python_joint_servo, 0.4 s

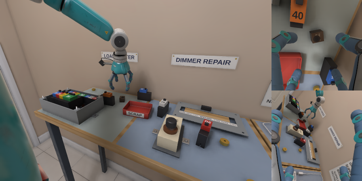R joints 19 54 -3 107 136 -70 25, 402 -236 1166, 3 100 -7, 100 -3 5, 126, tips 0 -73 123, 72 0 123, 0 72 123, -72 0 123. L joints 85 85 -110 96 -96 55 117, 460 535 960, 16 22 -96, 6 97 24, 81, tips 0 47 123, 48 0 123, 0 -47 123, -47 0 123. Torso joints 519. Base. Head 48 22. Camera 138 69 1151, 62 69 -37, 74 -67 0
right.servo_j([0.334, 0.944, -0.047, 1.859, 2.377, -1.220, 0.441])
right.gripper.move(0.126)
right.move_thumb(0.000, -0.073, 0.123)
right.move_index(0.072, 0.000, 0.123)
right.move_middle(0.000, 0.072, 0.123)
right.move_ring(-0.072, 0.000, 0.123)
left.servo_j([1.481, 1.480, -1.921, 1.671, -1.680, 0.963, 2.045])
left.gripper.move(0.081)
left.move_thumb(0.000, 0.047, 0.123)
left.move_index(0.048, 0.000, 0.123)
left.move_middle(0.000, -0.047, 0.123)
left.move_ring(-0.047, 0.000, 0.123)
torso.move(0.519)
base.move(0.000, 0.000, 0.000)
head.move(0.839, 0.382)

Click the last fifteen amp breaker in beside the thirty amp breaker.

right.servo_j([0.334, 0.943, -0.047, 1.858, 2.377, -1.221, 0.439])
left.servo_j([1.440, 1.305, -1.847, 1.507, -1.712, 0.860, 2.539])
left.move_thumb(0.000, 0.046, 0.122)
left.move_index(0.047, 0.000, 0.123)
